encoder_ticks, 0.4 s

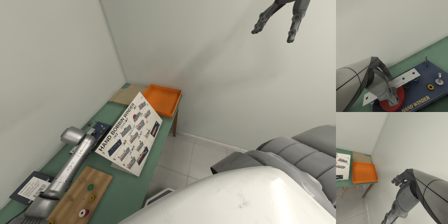R joints -28 91 75 112 101 -98 20, 384 -584 615, 0 0 -100, 100 0 0, 104, tips 9 -10 133, 25 112 135, 7 113 135, -11 113 131. L joints 24 30 -36 91 -2 -80 90, 678 299 67, 16 -8 -98, -69 -72 -6, 12, tips 17 -32 122, 18 -71 124, 7 -49 68, -11 -46 61. Torso joints 840. Base. Camera 124 -37 736, 59 -29 -76, -45 -90 0
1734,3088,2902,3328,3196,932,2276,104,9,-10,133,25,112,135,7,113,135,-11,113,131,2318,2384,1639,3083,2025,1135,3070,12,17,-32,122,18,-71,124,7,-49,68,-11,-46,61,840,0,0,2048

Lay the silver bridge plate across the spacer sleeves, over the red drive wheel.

1734,3087,2902,3328,3196,932,2276,104,9,-10,133,25,112,135,7,113,135,-11,113,131,2317,2381,1637,3076,2021,1141,3073,0,18,-42,119,19,-61,120,7,-48,68,-11,-46,61,840,0,0,2048
